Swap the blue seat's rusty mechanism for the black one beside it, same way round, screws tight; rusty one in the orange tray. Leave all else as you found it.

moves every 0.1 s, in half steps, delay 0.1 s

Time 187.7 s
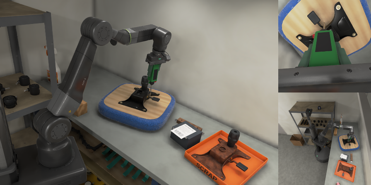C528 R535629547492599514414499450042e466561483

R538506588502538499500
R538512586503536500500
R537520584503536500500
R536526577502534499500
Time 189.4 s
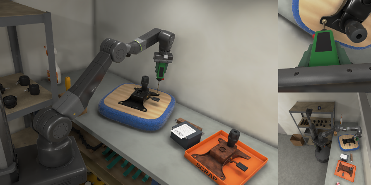C528 R549639577499599516400500491042e479586507

R499514496
R499516496
R500522497
hold
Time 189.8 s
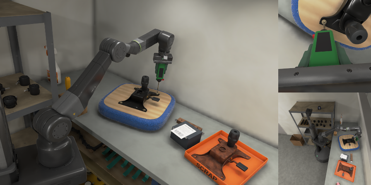C528 R549640577499599517400501491042e479585506

R500522500
hold
R500524500
hold
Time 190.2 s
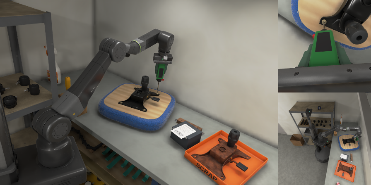C528 R549640577499599517400501491042e479585506

hold
hold
hold
hold
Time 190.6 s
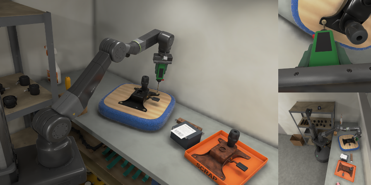C528 R549640577499599517400501491042e479585506

R499524498
hold
hold
hold
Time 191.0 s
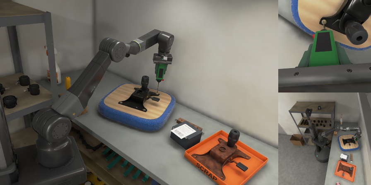C528 R549640577499598517400501491042e479585506

hold
R500522500
hold
R502522499
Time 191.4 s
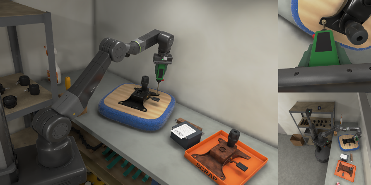C528 R549641577499599517400501491042e479585506

hold
R500522500
hold
R499522498
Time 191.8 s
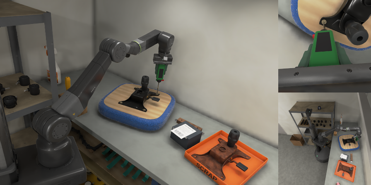C528 R549641577499599517400501491042e479586506

hold
hold
R502522499
hold
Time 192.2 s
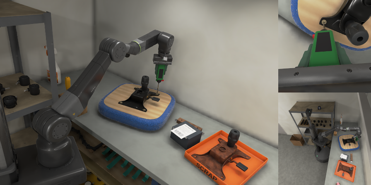C528 R549641577499599517400501491042e479585506

hold
hold
R500522497
hold
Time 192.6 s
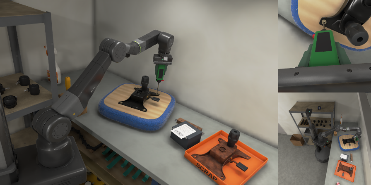C528 R549641577499599517401501489042e479586506

hold
R502520499
R502516499498502501500
R502512499498498501500
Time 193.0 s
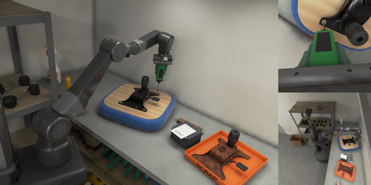C528 R549641577499599517401501489042e479585506

R499508498498496501500
R499502498500496500500
R497496497500496500500
R497486500
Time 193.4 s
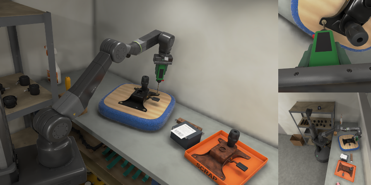C528 R549641577498599517401500487042e480586506

R493474504500502500500
R481470518500510500500
R469472534502516499500
R451480547500522500500
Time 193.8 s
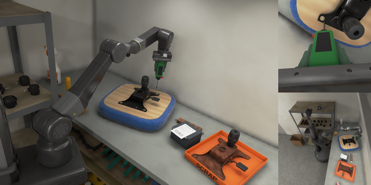C528 R546637580498599517400500491042e479587508

R436488551500528500500
R424494546500532500500
R415496533502534499500
R414498513502532499500
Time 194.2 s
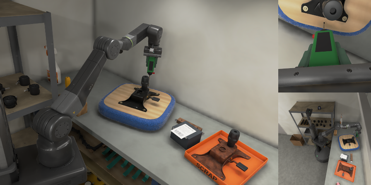C528 R532635591502599516401500513042e471585512

R418502502501530502500
R436506496501522502500
R455512493500514500500
R476512494500508500500
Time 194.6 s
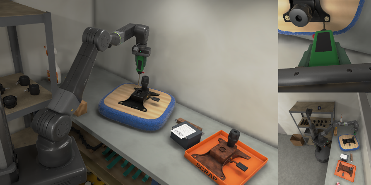C528 R516637593506599516405500532042e459575508

R490508495
hold
hold
hold
hold
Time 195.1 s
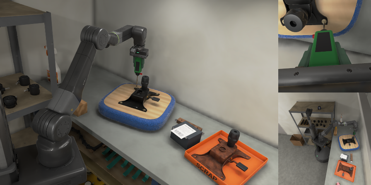C528 R514638592506599516406500534042e457573507

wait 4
R499498496
R499502496
R499508496
R499514496
R500516497
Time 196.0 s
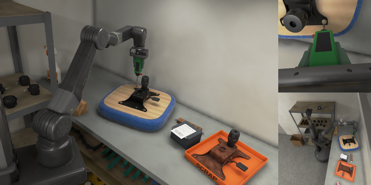C528 R514640592506598516406500534042e457573507

R500520497
R500522497
hold
R502522499
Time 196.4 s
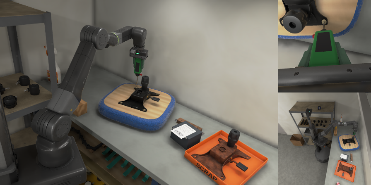C528 R514640592506598517406500534042e457573507

hold
R502522499
hold
R502522499
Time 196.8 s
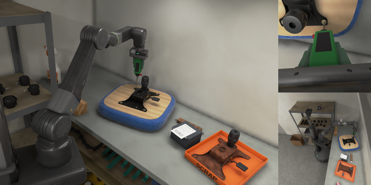C528 R514640592506598517406500534042e457573507

hold
hold
R500522497
hold
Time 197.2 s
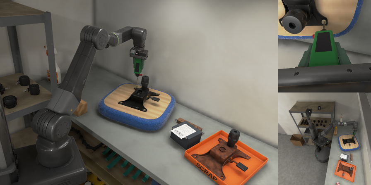C528 R514640592506598517406500534042e457573507

hold
R502522499
hold
hold
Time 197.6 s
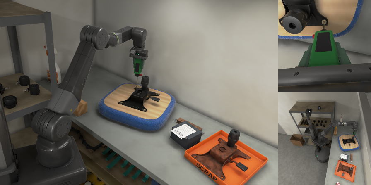C528 R514640592506598517406500534042e457573507

R502522499
hold
R502522499
hold
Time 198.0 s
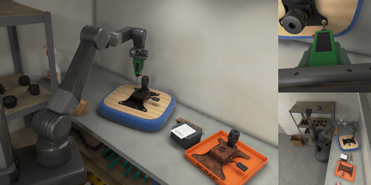C528 R514641592506598517406500534042e457573507

R500522497
R500522497
hold
R502522499
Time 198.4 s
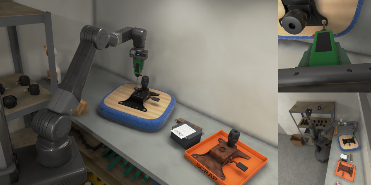C528 R514641592506598517406500534042e457573507

hold
R502522499
hold
R500522497
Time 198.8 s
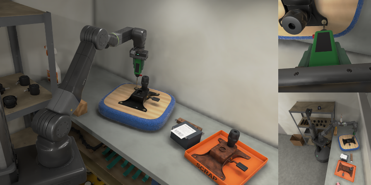C528 R514641592506598517406500534042e457573507

hold
hold
hold
R502520499497502503500
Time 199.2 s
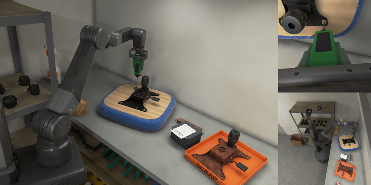C528 R514641592506598517405500532042e457573507

R502516499497500503500
R500512497498498501500
R500506497498496501500
R500500497497494500500
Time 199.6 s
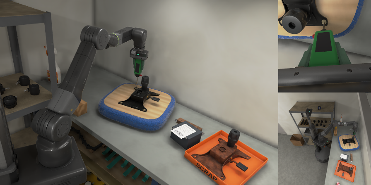C528 R514641592505598517405500531042e457573507

R499494496
R495484491500500500500
R491474484503504503500
R487474472502510509500
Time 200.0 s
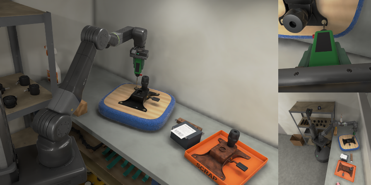C528 R514640591504599516405499530042e457573507

R486482465503514510500
R492498462503512510500
R500508466503510510500
R514510473502506506500
